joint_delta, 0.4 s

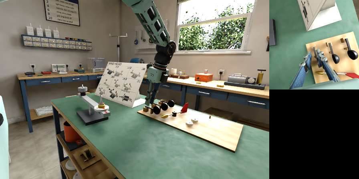R joints -13 56 -9 70 27 56 81, 639 158 77, -2 26 -97, 100 3 -1, 24. Torso joints 456. Base. Camera 122 -257 294, 68 70 -23, 72 -69 2

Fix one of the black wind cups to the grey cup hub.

R503527504490504485494500
